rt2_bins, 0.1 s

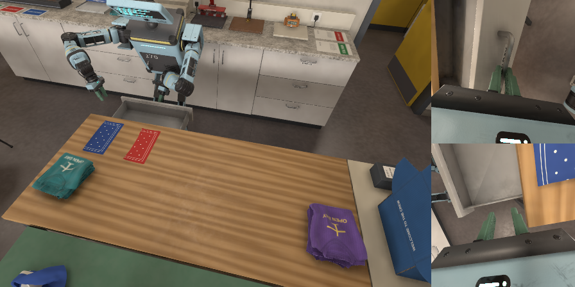R 508 -232 903, 0 24 -97, 100 0 0, 34. L 285 33 732, 67 -18 -72, -73 0 -68, 10. Base. Camera 1590 691 1865, -66 -11 -74, -20 98 4

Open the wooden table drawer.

0 128 128 128 128 128 128 177 127 128 128 128 128 128 255 128 128 128
